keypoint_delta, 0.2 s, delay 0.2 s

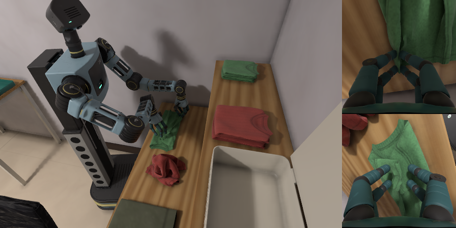R -104 874 788, 28 92 -28, -68 40 62, 33, tips 18 -24 131, 19 25 131, -19 25 131, -19 -24 131. L 35 893 979, 3 100 -1, -86 3 50, 1, tips 18 7 131, 19 -10 132, -19 -8 132, -19 8 132. Base. Camera 921, -3 67 74, 100 5 0

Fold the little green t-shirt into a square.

R500500500497502503503498497t500500500i500500500m500500500r500500500 L489488503524499491518496498t500472482i500541469m500538469r500460469 B500500500
